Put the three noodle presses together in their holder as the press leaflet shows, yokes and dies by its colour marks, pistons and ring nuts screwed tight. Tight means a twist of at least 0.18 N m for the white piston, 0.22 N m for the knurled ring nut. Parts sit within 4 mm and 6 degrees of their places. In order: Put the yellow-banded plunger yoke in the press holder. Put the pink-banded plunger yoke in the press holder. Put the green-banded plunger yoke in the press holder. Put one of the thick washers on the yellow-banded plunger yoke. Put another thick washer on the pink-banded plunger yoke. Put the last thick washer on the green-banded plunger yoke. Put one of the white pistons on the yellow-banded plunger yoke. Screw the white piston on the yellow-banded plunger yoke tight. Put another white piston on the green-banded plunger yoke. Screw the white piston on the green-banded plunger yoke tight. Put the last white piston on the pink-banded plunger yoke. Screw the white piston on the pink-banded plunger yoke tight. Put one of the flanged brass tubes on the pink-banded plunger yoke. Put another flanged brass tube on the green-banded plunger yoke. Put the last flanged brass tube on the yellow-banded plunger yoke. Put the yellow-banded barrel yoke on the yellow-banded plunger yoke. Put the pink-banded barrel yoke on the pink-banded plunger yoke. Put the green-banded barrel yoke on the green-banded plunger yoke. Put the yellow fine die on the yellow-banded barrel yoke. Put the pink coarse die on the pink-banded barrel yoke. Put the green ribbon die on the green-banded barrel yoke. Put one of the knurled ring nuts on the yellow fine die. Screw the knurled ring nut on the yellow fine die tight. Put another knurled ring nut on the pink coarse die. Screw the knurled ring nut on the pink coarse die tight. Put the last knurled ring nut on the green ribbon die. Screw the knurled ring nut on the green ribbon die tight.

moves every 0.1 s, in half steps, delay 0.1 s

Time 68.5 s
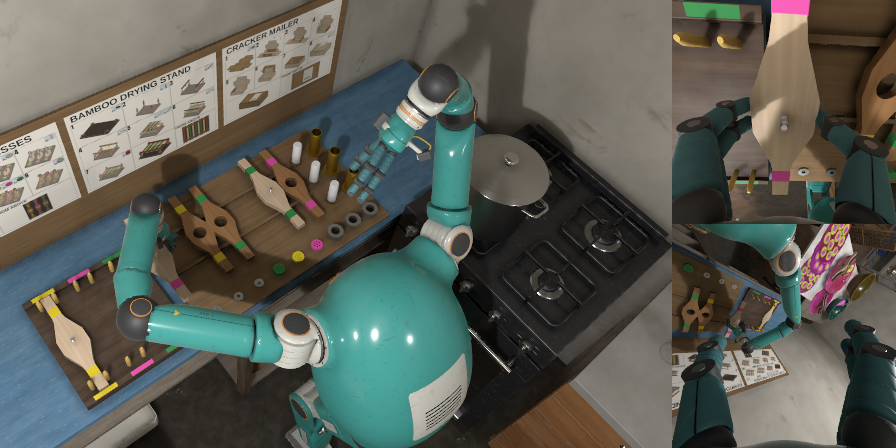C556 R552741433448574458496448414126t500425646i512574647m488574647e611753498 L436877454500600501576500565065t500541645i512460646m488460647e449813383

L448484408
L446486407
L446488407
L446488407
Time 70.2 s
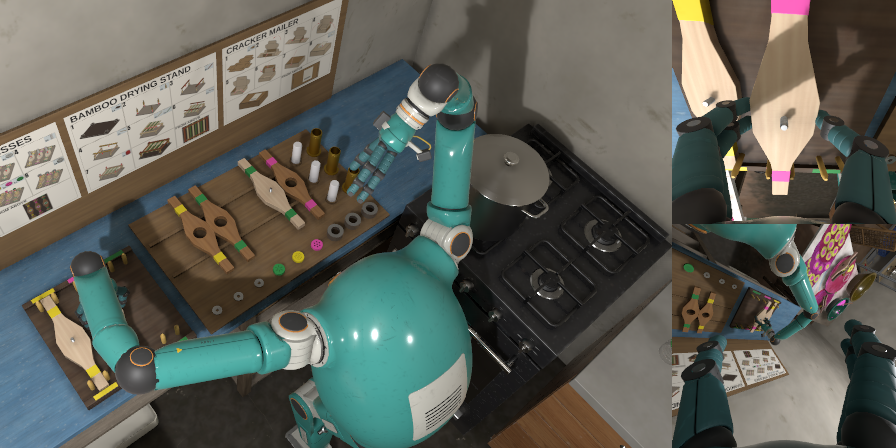C556 R552741433448575458495448414126t500425646i512574647m488574647e611753498 L413880415500600500575500566065t500541645i512460646m488460647e455809354

L500544500
L500540500503500500500e497502508
L500526500
hold
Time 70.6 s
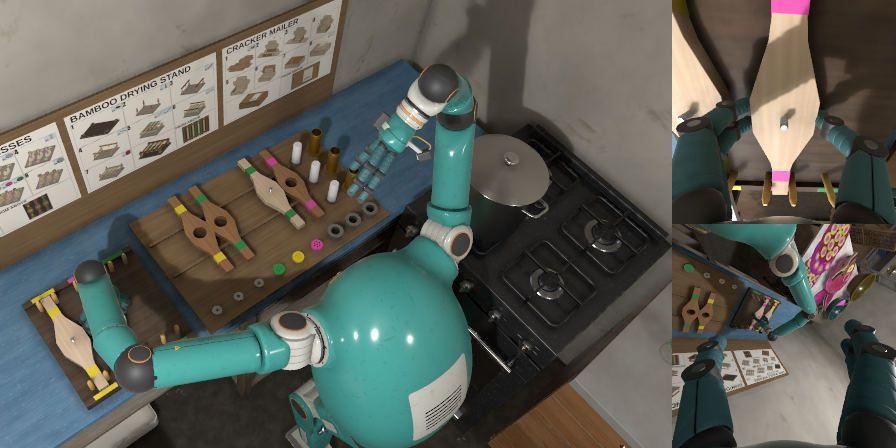C556 R552741433448575458495448414126t500425646i512574647m488574647e611753498 L413890415500600501575499566065t500541645i512460646m488460646e454811356

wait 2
Lt500485498i500511499m500511499
Lt500495500i500504500m500504500
Lt500501500i500499500m500499500
Lt500502500i500498500m500498500
Lt500503500i500497500m500497500
Lt500504500i500496500m500496500
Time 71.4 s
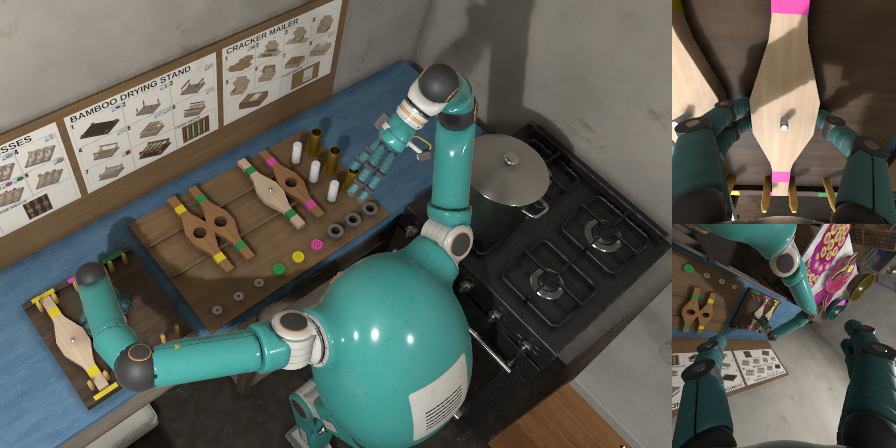C556 R552741433448574458495448414126t500425646i512574647m488574647e611753498 L413891415500600501575499566068t500543645i512458646m488458646e454811356

Lt500503500m500496500
Li500496500m500496500
Li500496500m500496500
Lm500496501
L500498497i500496501m500496501
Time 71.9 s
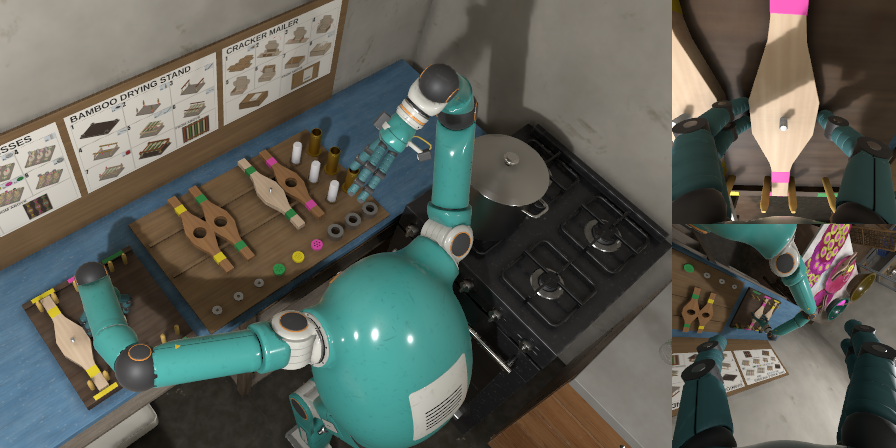C556 R552741433448574458495448414126t500425646i512574647m488574647e611753498 L413891415500600501575499566074t500547645i512456646m488456646e454811356

L501476498m500496501
L506452505i500501500m500497500
L529444528m500501500
L552454551
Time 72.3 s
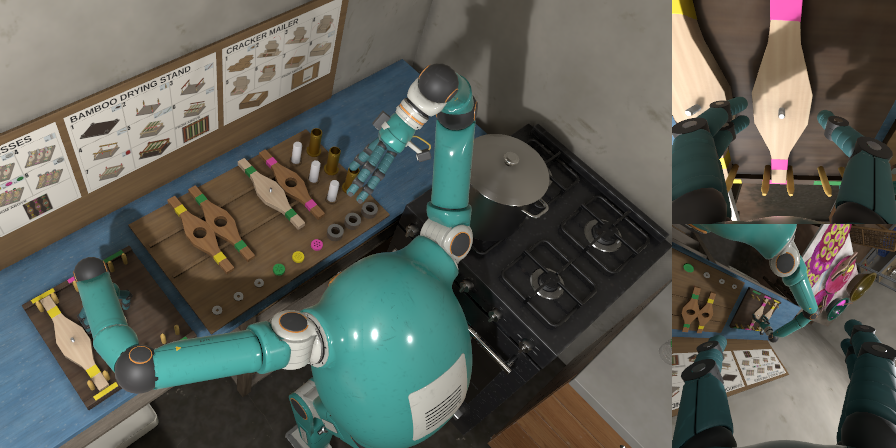C556 R552741433448575458495448414126t500425646i512574647m488574647e611753498 L415884416500600501575499566077t500547645i512453647m488452647e454809355

L566474568
L573490575497500500500
L578496579
L577496576
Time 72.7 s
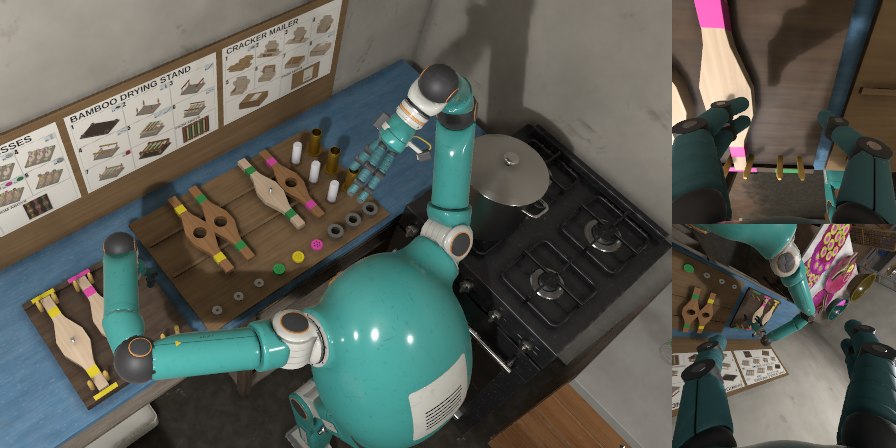C556 R552741433448575458495448414126t500425646i512574647m488574647e611753498 L430879431499600500575500566076t500547645i512454646m488454647e453809360

L577496576e487504556
L577498573e489500563
L577496576
L577496576
